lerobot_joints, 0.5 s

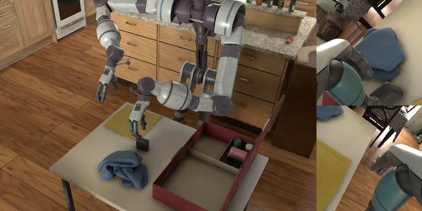R joints 37 84 -57 132 -151 52 -112, 475 -366 131, -1 0 -100, 100 -1 -1, 119, tips 21 -14 152, 30 130 154, 6 130 155. L joints 45 13 -48 103 -1 -102 45, 663 -8 130, -2 21 -98, -100 -7 1, 50, tips 21 -24 154, 30 -94 155, 6 -93 155. Torso joints 553. Base. Camera 1819 787 1360, -69 -41 -60, -52 86 1
{"right_j1.pos": 37.0, "right_j2.pos": 84.3, "right_j3.pos": -56.8, "right_j4.pos": 132.2, "right_j5.pos": -150.6, "right_j6.pos": 52.3, "right_j7.pos": -112.0, "right_grip.pos": 100, "right_thumb_x.pos": 21.3, "right_thumb_y.pos": -13.6, "right_thumb_z.pos": 151.9, "right_index_x.pos": 29.9, "right_index_y.pos": 129.6, "right_index_z.pos": 153.6, "right_middle_x.pos": 5.7, "right_middle_y.pos": 130.3, "right_middle_z.pos": 154.5, "left_j1.pos": 45.4, "left_j2.pos": 12.9, "left_j3.pos": -48.4, "left_j4.pos": 103.3, "left_j5.pos": -0.8, "left_j6.pos": -101.7, "left_j7.pos": 44.6, "left_grip.pos": 42, "left_thumb_x.pos": 21.4, "left_thumb_y.pos": -23.6, "left_thumb_z.pos": 153.9, "left_index_x.pos": 30.1, "left_index_y.pos": -93.5, "left_index_z.pos": 154.9, "left_middle_x.pos": 5.5, "left_middle_y.pos": -93.5, "left_middle_z.pos": 154.7, "t1.pos": 553.3, "forward.pos": 0.0, "left.pos": 0.0, "turn_left.pos": 0.0}

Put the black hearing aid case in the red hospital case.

{"right_j1.pos": 37.1, "right_j2.pos": 84.3, "right_j3.pos": -56.8, "right_j4.pos": 132.3, "right_j5.pos": -150.6, "right_j6.pos": 52.4, "right_j7.pos": -111.9, "right_grip.pos": 100, "right_thumb_x.pos": 21.2, "right_thumb_y.pos": -13.5, "right_thumb_z.pos": 151.9, "right_index_x.pos": 30.0, "right_index_y.pos": 129.5, "right_index_z.pos": 153.6, "right_middle_x.pos": 5.7, "right_middle_y.pos": 130.2, "right_middle_z.pos": 154.5, "left_j1.pos": 44.6, "left_j2.pos": 13.0, "left_j3.pos": -48.5, "left_j4.pos": 102.7, "left_j5.pos": -1.5, "left_j6.pos": -100.7, "left_j7.pos": 45.3, "left_grip.pos": 42, "left_thumb_x.pos": 21.5, "left_thumb_y.pos": -23.3, "left_thumb_z.pos": 153.9, "left_index_x.pos": 30.0, "left_index_y.pos": -93.0, "left_index_z.pos": 154.9, "left_middle_x.pos": 5.6, "left_middle_y.pos": -92.9, "left_middle_z.pos": 154.7, "t1.pos": 553.2, "forward.pos": -0.1, "left.pos": 0.1, "turn_left.pos": 0.0}
